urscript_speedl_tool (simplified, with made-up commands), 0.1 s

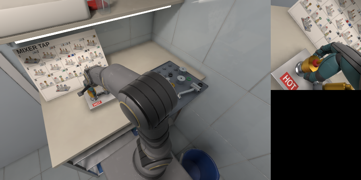R -237 511 420, 1 100 -1, -66 1 75, 47, tips 13 9 104, 20 69 106, 6 69 105. Base. Head -34 50. Camera 591, 0 76 64, 100 0 0

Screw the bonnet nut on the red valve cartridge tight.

speedl(in_tool([0.005, -0.008, -0.006, -0.01, 0.00, -1.25]), a=5)
rq_move(104)
set_thumb([0.000, 0.000, 0.000])
set_index([0.000, 0.000, 0.000])
set_middle([0.000, 0.000, 0.000])
set_base([0.000, 0.000, 0.00])
set_head([0.00, 0.00])
